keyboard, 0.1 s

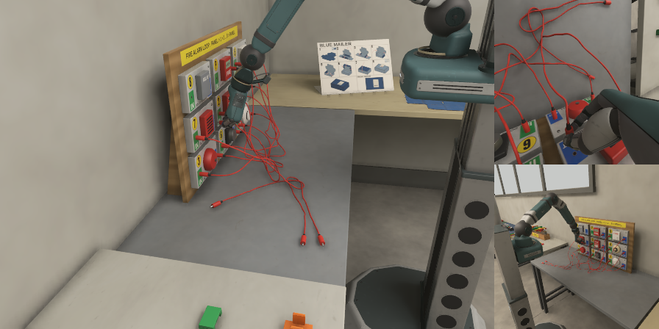R -89 437 1193, -47 64 61, -9 65 -76, 1, tips 15 35 125, 16 59 126, 7 44 65. Base. Camera 1442, -2 45 89, 100 4 0

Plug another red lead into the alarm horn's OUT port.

> x1
